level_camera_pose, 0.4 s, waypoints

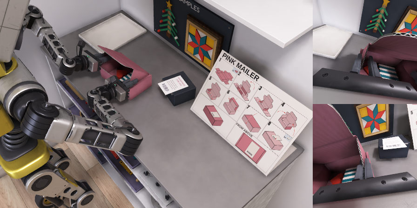R -108 1000 972, 72 19 67, 67 4 -74, 2. L -240 977 1106, 68 33 66, 70 -3 -71, 20. Base. Camera 1090, -1 77 64, 100 1 0
R473750493572519567567504426002 L440744527568533566570497429020 B500500500

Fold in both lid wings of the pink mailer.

R473750493572519567567504426000 L426734531571540558561506421032
